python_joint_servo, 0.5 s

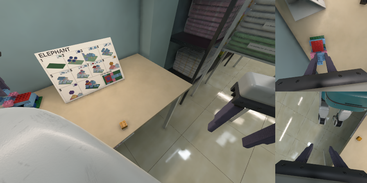R joints 107 37 -83 118 -69 99 -97, 349 -120 233, 0 0 -100, 0 100 0, 70. L joints 89 113 -82 67 -102 98 -85, 104 789 145, -13 10 -99, -60 -80 0, 30. Torso joints 295. Base. Head 30 47. Camera 139 40 504, 60 34 -73, 50 -87 0
right.servo_j([1.872, 0.646, -1.443, 2.059, -1.210, 1.721, -1.685])
right.gripper.move(0.070)
left.servo_j([1.555, 1.971, -1.425, 1.162, -1.783, 1.714, -1.478])
left.gripper.move(0.030)
torso.move(0.295)
base.move(0.000, 0.000, 0.000)
head.move(0.524, 0.813)

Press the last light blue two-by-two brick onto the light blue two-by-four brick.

right.servo_j([1.873, 0.645, -1.442, 2.057, -1.209, 1.723, -1.685])
left.servo_j([1.574, 1.918, -1.457, 0.974, -1.811, 1.661, -1.608])
left.gripper.move(0.001)
